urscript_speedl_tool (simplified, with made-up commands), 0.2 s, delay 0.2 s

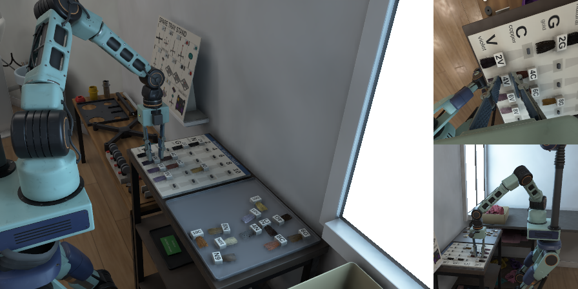R -184 718 1216, 3 100 -6, 88 1 47, 31. Base. Camera 760, 3 48 88, 100 -5 0

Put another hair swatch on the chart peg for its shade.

speedl(in_tool([-0.005, 0.000, -0.070, 0.00, 0.00, 0.00]), a=5)
rq_move(197)
set_base([0.000, 0.000, 0.00])
